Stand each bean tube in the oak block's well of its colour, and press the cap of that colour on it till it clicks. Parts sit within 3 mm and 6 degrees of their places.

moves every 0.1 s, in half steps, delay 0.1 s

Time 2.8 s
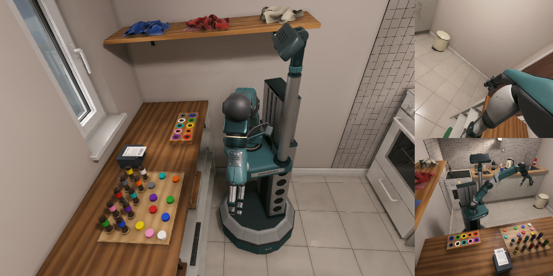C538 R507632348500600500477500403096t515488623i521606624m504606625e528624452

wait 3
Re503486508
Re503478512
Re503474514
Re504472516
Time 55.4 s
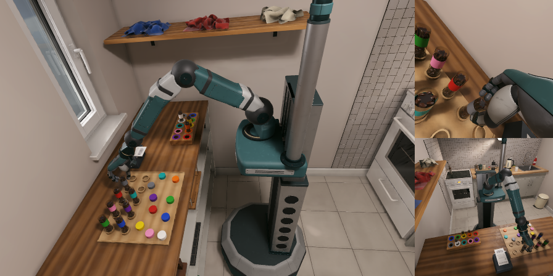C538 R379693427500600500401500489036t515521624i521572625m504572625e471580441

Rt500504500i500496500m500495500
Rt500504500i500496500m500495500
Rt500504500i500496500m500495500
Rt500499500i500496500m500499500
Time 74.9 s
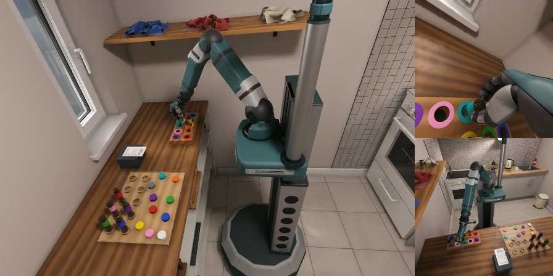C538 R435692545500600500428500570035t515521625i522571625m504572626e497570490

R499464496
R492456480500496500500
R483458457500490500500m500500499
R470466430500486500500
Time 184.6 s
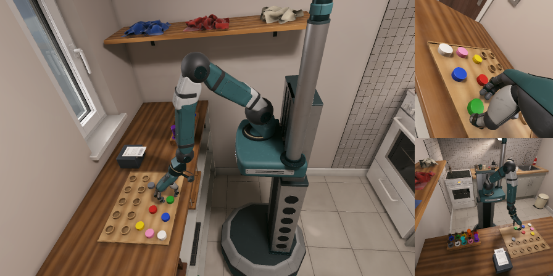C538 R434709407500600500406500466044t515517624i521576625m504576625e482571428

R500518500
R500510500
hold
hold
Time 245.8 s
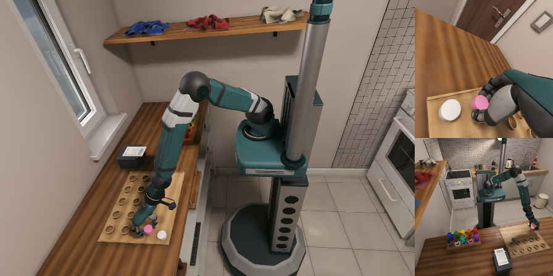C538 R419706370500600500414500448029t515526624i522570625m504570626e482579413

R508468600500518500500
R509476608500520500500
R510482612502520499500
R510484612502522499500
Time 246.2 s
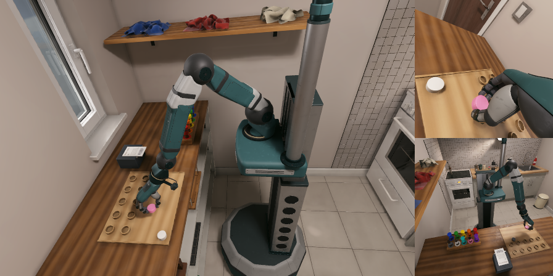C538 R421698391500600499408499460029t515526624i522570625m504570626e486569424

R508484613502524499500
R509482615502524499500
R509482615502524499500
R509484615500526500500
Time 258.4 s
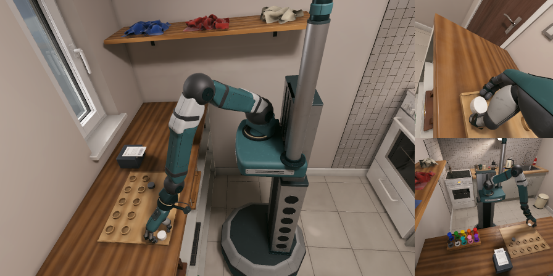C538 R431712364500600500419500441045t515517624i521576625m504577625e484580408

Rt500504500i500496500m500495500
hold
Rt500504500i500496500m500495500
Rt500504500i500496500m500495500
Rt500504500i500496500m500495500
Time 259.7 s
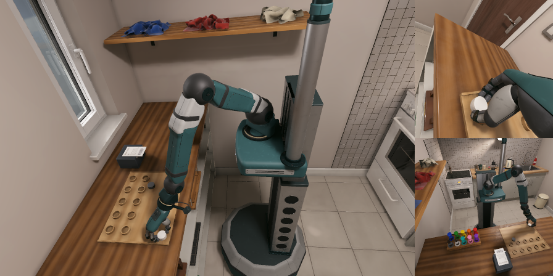C538 R431712364500600500419500441029t516524624i521569625m504568625e484580408

hold
hold
R501482502
R501464508500502500500
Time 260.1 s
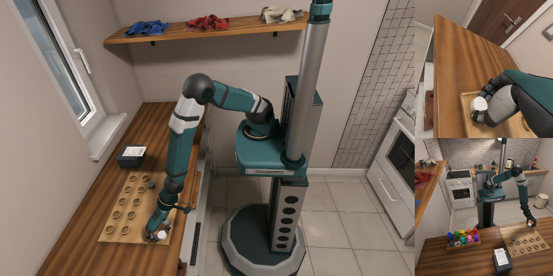C538 R431711364500600500419500441029t516523624i521568625m504567625e484580408

R501452530500506500500
R501452558500510500500
R501460584500514500500
R501468601500518500500
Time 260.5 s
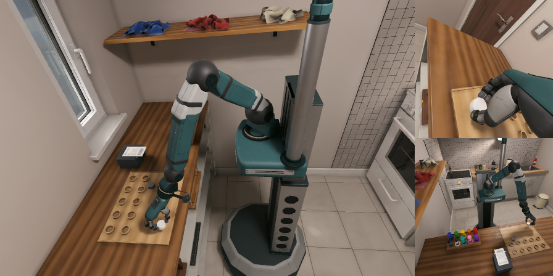C538 R432701373500600500416500445029t516524624i521567625m504568625e488572414

R502476607500520500500
R503480609500522500500
R501484611502524499500
R500484614502524499500
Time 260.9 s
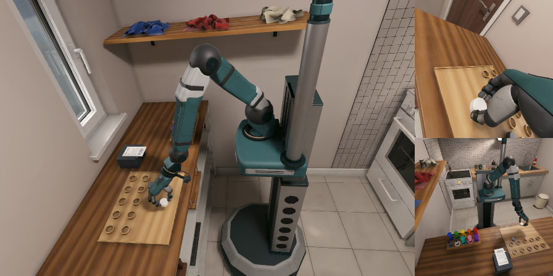C538 R432696396500600499409500460029t516524624i521567625m504568625e491565425

R500484614502524499500
R502484613502526499500
R502484613500528500500
R500484614500528500500
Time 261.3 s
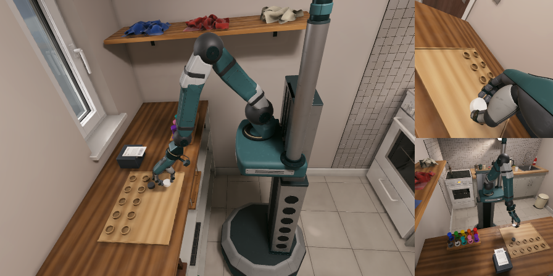C538 R433693420500600500402500478029t516524624i521567625m504568625e494560436

R501484616502528499500
R501482616502528499500
R501482616502530499500
R502484618502530499500
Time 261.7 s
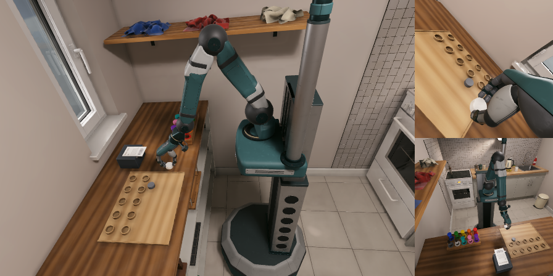C538 R433689443500600499400500500029t516524624i521567625m504568625e498556447

R502484618503530501500
R502484618503530501500
R504484617502528499500
R503484615502528499500
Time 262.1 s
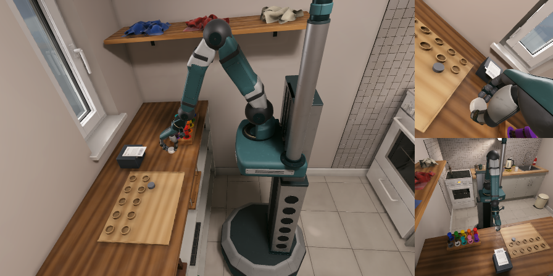C538 R434685467500600499402500522029t516524624i521567625m504568625e502555455

R504482617502528499500
R504482617502526499500
R504482617503526501500
R504484617503526501500
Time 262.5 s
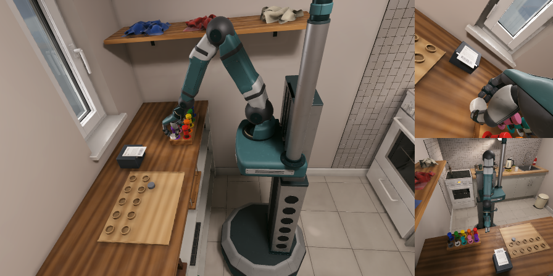C538 R434682491500600500409500541029t516524624i521567625m504568625e505554463

R504484617502524499500t499507499i499498500
R506484616502522499500
R506482616502522499500
R506482616500520500500
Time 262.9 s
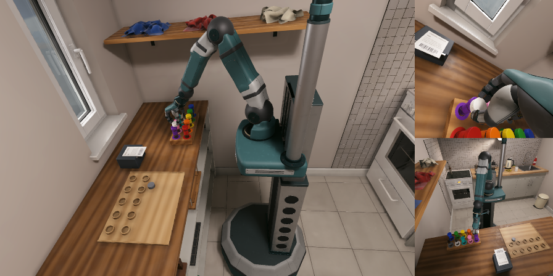C538 R435678515500600500418500557029t515524624i521567625m504568626e506556470

R507484614500520500500
R507486614502518499500
R506490612503516501500
R507498609503516501500
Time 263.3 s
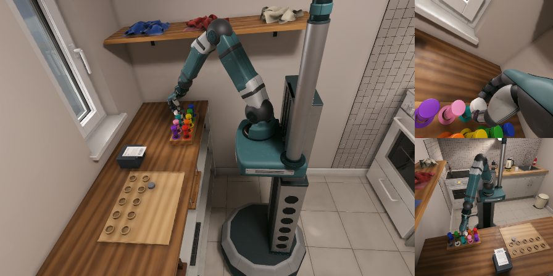C538 R435675542500600500428500569029t515524624i521567625m504568626e505561481

R506514595500514500500
R504528576500510500500
R503532546
R504530520503502501500
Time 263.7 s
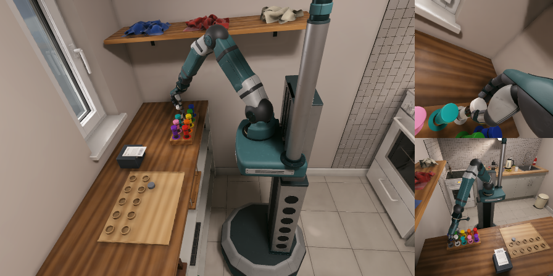C538 R436679558501600499433501574029t515524624i521567625m504568626e502566489

R502518506
R501506502
hold
hold
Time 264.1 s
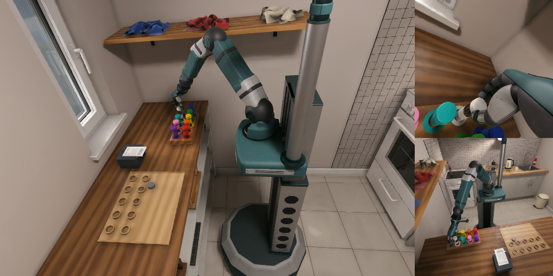C538 R436682559500600500434500575029t515524624i521567625m504568626e501569492

hold
hold
R499508498495502498500
R497514499490504497500
R497510499
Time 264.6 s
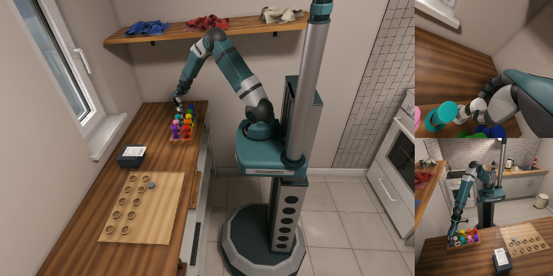C538 R436683559501600498434502575029t515524624i521567625m504568626e500569492

R499504498497502499500
R500506500
R500510500500500500500
R500514500
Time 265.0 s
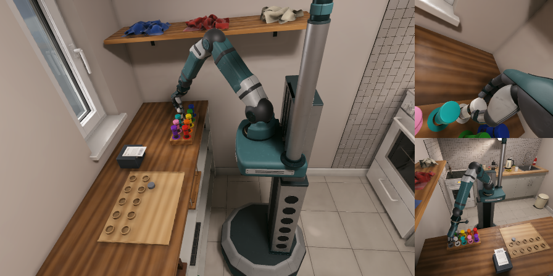C538 R436685559502600496435504576029t515524624i521567625m504568626e499571493

R500516500
hold
Rt499508498i500496499m501495499
hold
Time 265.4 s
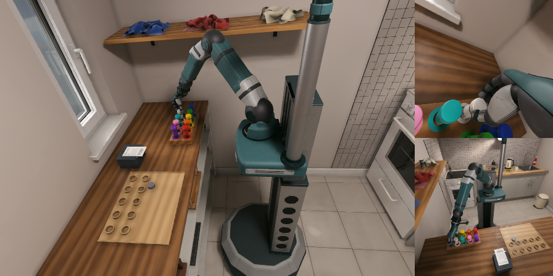C538 R436687559502600496435504576027t515525624i521567625m504567625e499572494

Ri500496499
Rt500506499i500497499m500496499
Rt500502500i500499500m500499500
Rt500499500i500502500m500501500
Rt500497500i500504500m500503500
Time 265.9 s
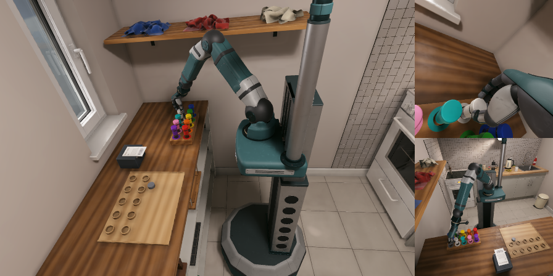C538 R436687559502600496435504576027t514524624i521566625m504567626e499572494

Rt500495500i500505500m500505500
R500502500t500494500i500506500m500507499
Rt501497500m500505499
Rm500502500
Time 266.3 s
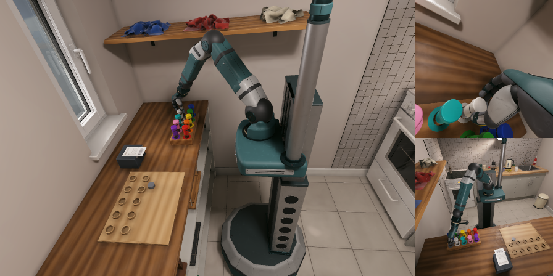C538 R436687559502600496435504576037t514520624i521572625m504573626e499572494

Rt500501500
R500494500t500501500
R500488500
R504486499505498502500
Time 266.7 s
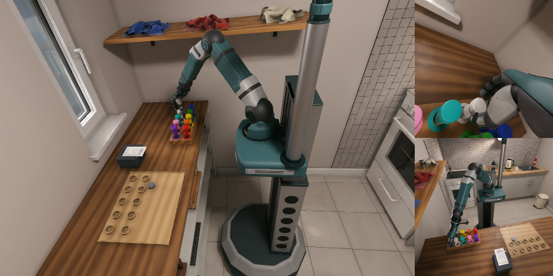C538 R436686559502600496435504576040t515519624i521574625m504575626e499571494

R506488500508496503500
R506494500507496501500
R502498499
R500500500500500500500
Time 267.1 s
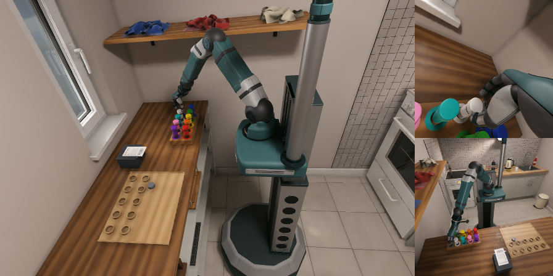C538 R437684559500600500433500575040t515519624i521574625m504575626e500570493

Rt500506500i500495500m500493500
R500500500t500512500i500489500m500487500
Rt500511500i500489500m500487499
Rt500509500i500495500m500494499
Rt500503500i500495500m500497500
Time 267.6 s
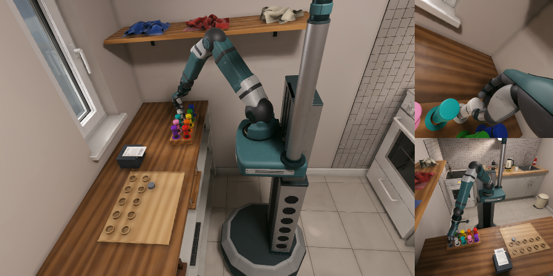C538 R437684559500600500434500575020t515529624i521565625m504563626e500570493

Rt499500500i500499500m500501500
Rt501507498i500493498m500496499
Rt500500499i500499500m499500500
Rt501509497i500494498m500497499
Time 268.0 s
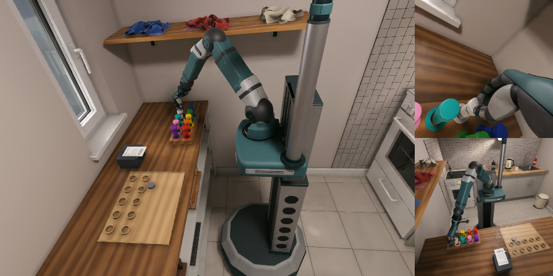C538 R437684559500600500434500575009t516535623i521559624m504560625e500570493

R500506500t502517494i499489496m500495498
R500512500t502521492i499487495m501493497
R500514500t501514495m500495498
R500516500t499488504i501506502m500505502
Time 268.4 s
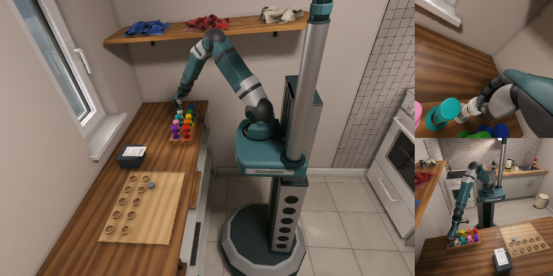C538 R437686559500600500434500575000t515545620i520554623m505554622e500570493

R502520499t500488504i501507503
R502524499t500488504i501509504m500506503
R502528499t500488503i501509503m500505502
R504530499t500488504m500505503
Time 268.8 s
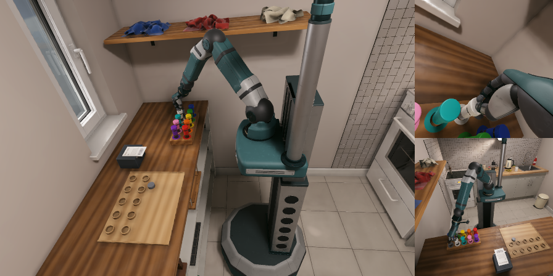C538 R436686559499600501434499575001t515541622i521555624m504558624e499571494

Rt500487504i500510503m499505503
R504530499t499486504i500511503m499506503
Rt499484504i500512503
Rt500482504m500506503
Rt500481504i501512503m500506503
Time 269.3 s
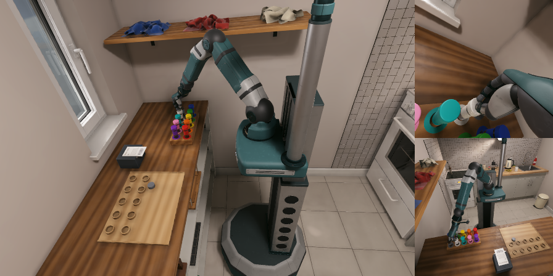C538 R436686559499600501434498575002t515541623i521557624m504558624e499571494

R506532498t500480504m500507503
Rt500481503i500502500
R506530498t499474503i500500499m499514503
R506516498t500464500i500507498m499524502
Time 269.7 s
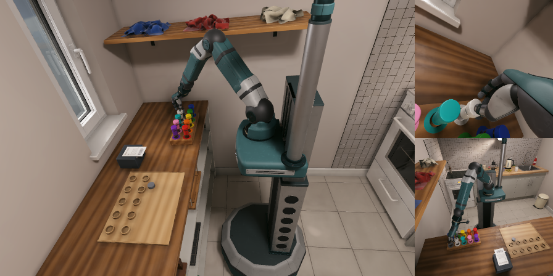C538 R436686559499600501434499575011t516536623i522568627m504558624e499571494

R505494496t498464499i500508499m500515499
R501462493t499472497m500504498
R499428486501498502500t499505500m501497499
R494432464500494500500t500517501
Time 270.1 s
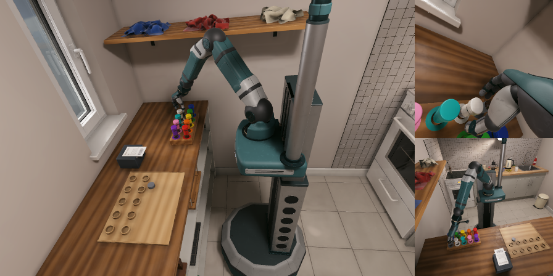C538 R436682558500600500434500575061t515500623i521574625m504578626e501569492

R485454441500490500500t500518501m500498500
R479480420500486500500t500510500
R477498404500482500500
R476512397500482500500
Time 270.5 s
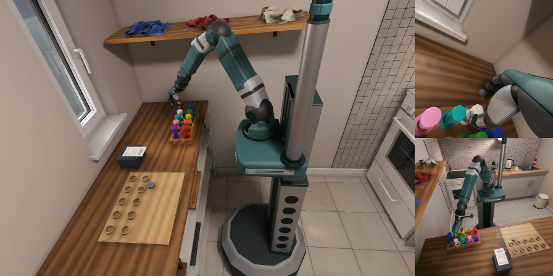C538 R434672546500600500428500570043t515517624i521574625m504575625e505561482

R476520396498482501500
R474524396497480499500
R474526396499480498500
R474526396500478500500
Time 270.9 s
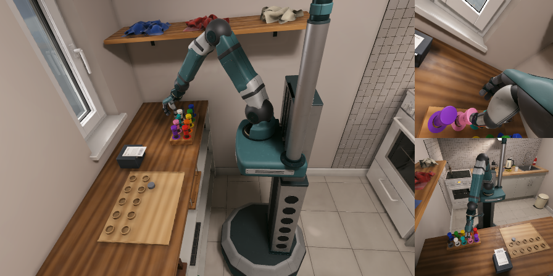C538 R429675524500600500419500559041t515518624i521574625m504575625e503558475

R474524396500478500500
R475524394498478501500
R475526394498478501500
R475526394498478501500
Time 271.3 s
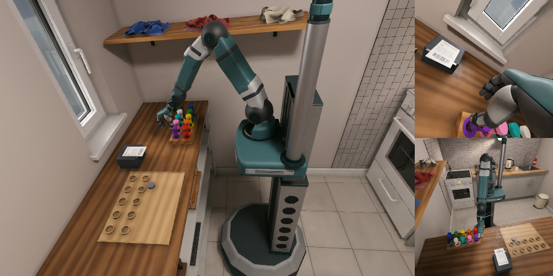C538 R424681502500600501410500544041t515518624i521574625m504575625e500558468

R473524395498478501500
R475524394500476500500
R475526394500476500500
R475526394498476501500
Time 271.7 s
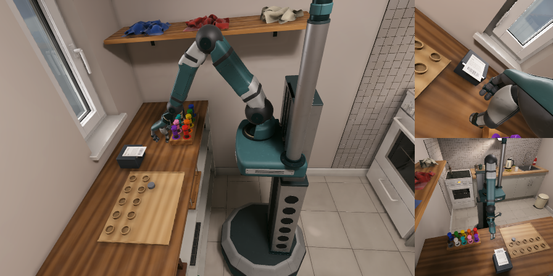C538 R419686480500600500404500528041t515518624i521574625m504575625e494560462

R475524394498476501500
R475524394498476501500
R477526395500478500500
R478528397500478500500
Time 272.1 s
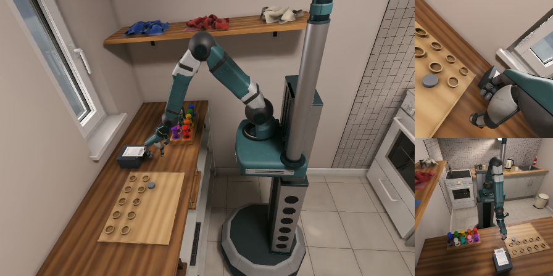C538 R414692458500600500401500510041t515518624i521574625m504575625e488563454

R477530399498478501500
R482534412498482501500
R485536431498486501500
R490534454500492500500
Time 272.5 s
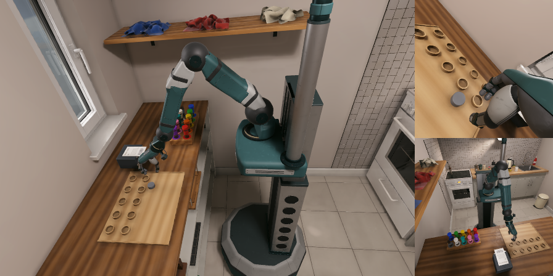C538 R409700436500600500400500493041t515518624i521574625m504575625e479571444

R496528474500496500500
R497516488
R500504496500500500500
hold
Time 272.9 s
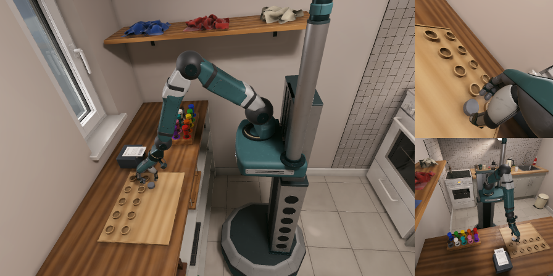C538 R408705431500600500401500490041t515518624i521574625m504575625e476574442

hold
R501512497
R503524497500498500500
R503528497
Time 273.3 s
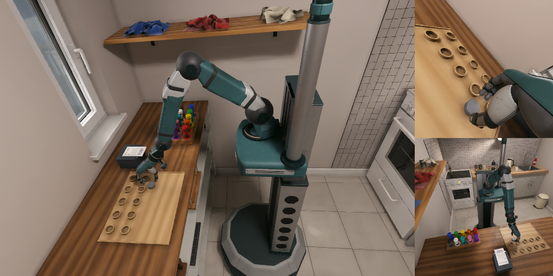C538 R408705430500600500401500490041t515518624i521574625m504575625e476574441

R502522499
R507512501
R512504502
R512500502
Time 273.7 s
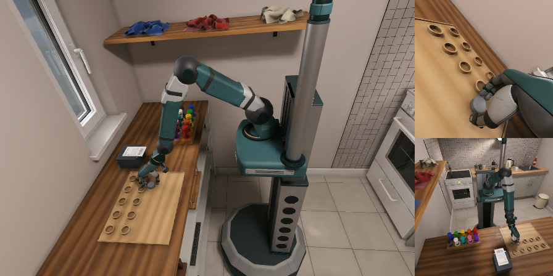C538 R409710430500600500401500489041t515518624i521574625m504575625e474577441

R509500501
R503502501
R496504500
R494506500
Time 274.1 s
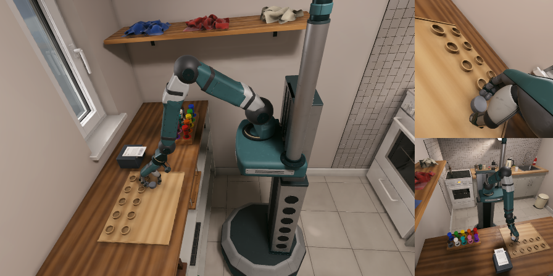C538 R411710430500600500401500489041t515518624i521574625m504575625e474577441

R496508500
R500506500
hold
hold
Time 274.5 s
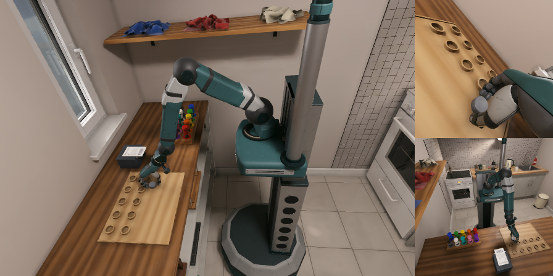C538 R410712430500600500401500489041t515518624i521574625m504575625e473578441

Rt500504500i500495500m500495500
hold
Rt500504500i500495500m500495500
Rt500505500i500495500m500495500
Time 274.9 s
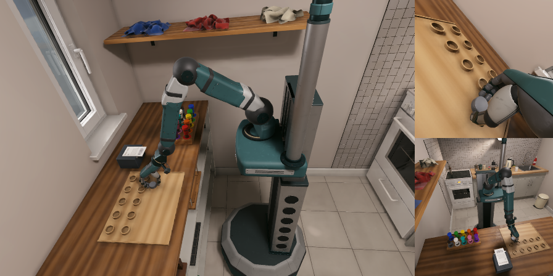C538 R410712430500600500401500489034t515521625i521570625m504571625e473578441

Ri500495500m500495500
Rt500501500i500499500m500499500
Rt500506499i500498499m500499499
Rt501509498i499496499
Rm500498499
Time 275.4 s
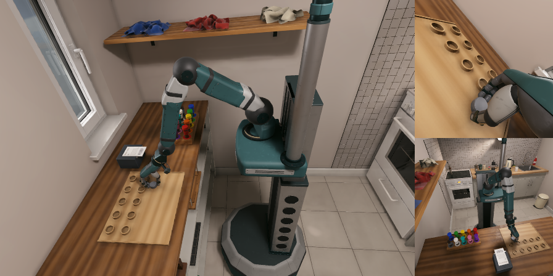C538 R410712430500600500401500489031t515522625i521568626m504568626e473578441

Rt501509498i500494499m500496499
Rt500507499
Rt500505499i500495499
Rt500506499
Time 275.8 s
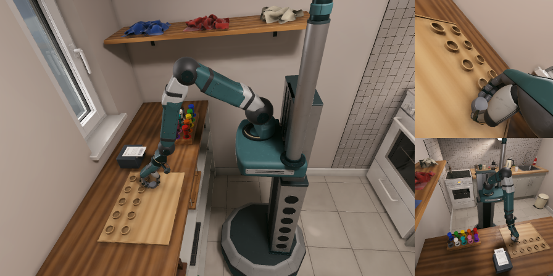C538 R410712430500600500401500489029t515524624i522568626m504568625e473578441

R500496500i499496499m501497499
R500482500
R499464503
R502442516500504500500
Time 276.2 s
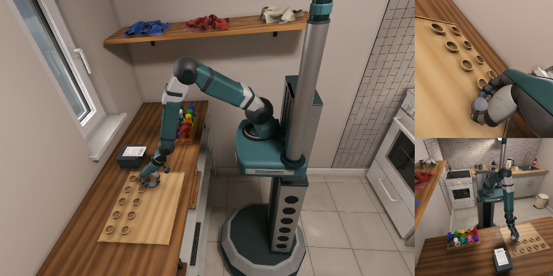C538 R410710430500600500401500489030t515523625i521567626m504568625e474577441

R506428532500508500500
R511430556500512500500
R516440578500516500500
R518456594500520500500t500508499
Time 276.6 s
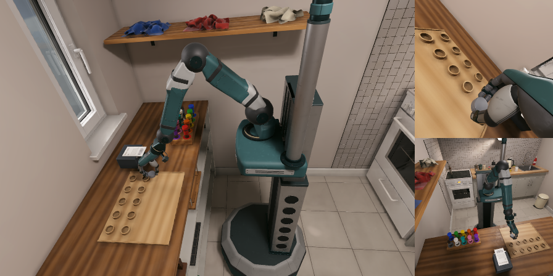C538 R411696437500600500400500494030t515523625i521567626m504568625e483567445

R519470602500522500500t500509498i500495499m500497499
R520478604500524500500
R521480606500524500500
R520482608502524499500
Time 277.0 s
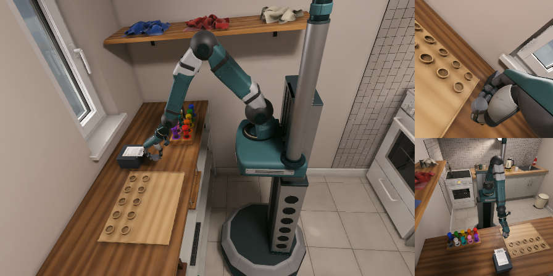C538 R415689458500600500401500511029t515523624i521567626m504568625e491561453

R522484610501524497500
R522482610502524499500
R521482608500524500500
R521482608500524500500
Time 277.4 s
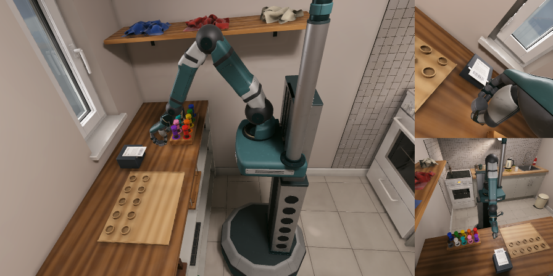C538 R420684483500600500405500531029t515523624i521567626m504568625e497559463

R520482608502522499500
R522482610502522499500
R524482609500522500500
R523482607500522500500
